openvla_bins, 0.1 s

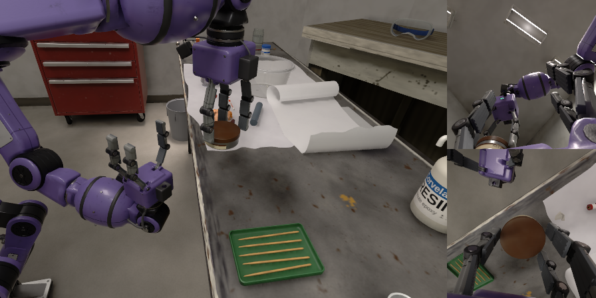R -4 -48 556, -4 82 56, 57 -44 69, 74. L -172 -28 571, 5 -83 -56, -57 44 -69, 94. Camera 1169, 5 -82 -56

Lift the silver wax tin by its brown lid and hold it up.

112 121 123 128 128 128 125 128 128 128 128 128 128 187
